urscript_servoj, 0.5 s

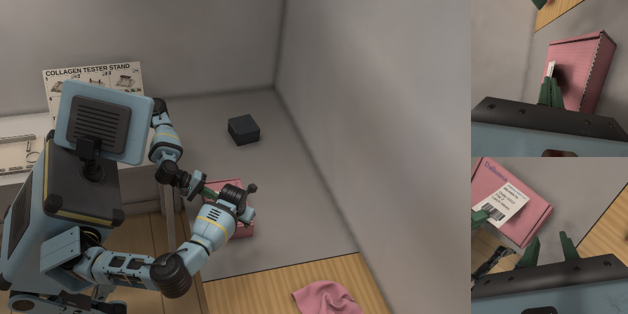R joints 149 39 -102 88 -71 76 1, 606 -181 164, 23 24 -94, 73 -68 0, 40. L joints 133 23 -96 120 -145 73 7, 557 -25 130, 81 -34 -47, -49 2 -87, 0. Torso joints 311. Base. Camera 272 -1158 1464, 21 69 -69, 97 -25 5
servoj([2.6008, 0.6771, -1.7757, 1.5274, -1.2318, 1.3272, 0.0097]) # right
rq_move(162) # right
servoj([2.3237, 0.3979, -1.6678, 2.0992, -2.5369, 1.2743, 0.1309]) # left
rq_move(254) # left
set_torso([0.311])
set_base([0.000, 0.000, 0.0000])

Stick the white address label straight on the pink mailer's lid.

servoj([2.6043, 0.6767, -1.7741, 1.5259, -1.2302, 1.3304, 0.0094]) # right
servoj([2.2832, 0.3910, -1.7218, 2.1311, -2.6221, 1.2898, 0.1901]) # left
rq_move(255) # left
set_torso([0.310])
